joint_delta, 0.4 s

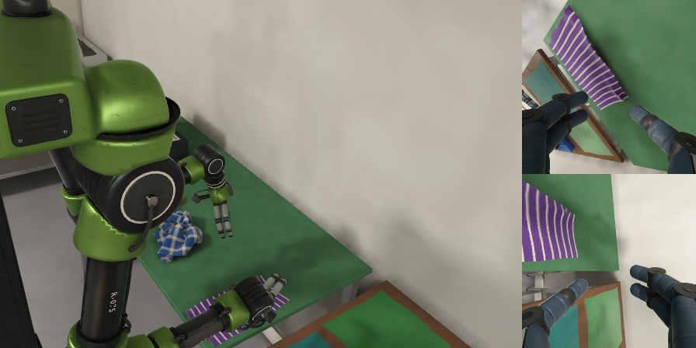R joints -2 -19 112 19 -70 -22, 493 -119 167, 82 42 -38, 41 0 91, 48, tips 0 -33 145, 12 32 147, -12 32 147. L joints 1 6 100 -3 -84 -123, 531 163 168, -3 -50 -87, 60 68 -41, 48, tips 0 33 146, 12 -32 146, -12 -32 147. Torso joints 813. Base. Camera -133 -765 1071, 55 66 -52, 80 -60 9

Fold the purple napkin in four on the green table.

R563521481510506242500t500500500i500500500m500500500 L495485527507512435501t500500500i500500500m500500500 B500500500
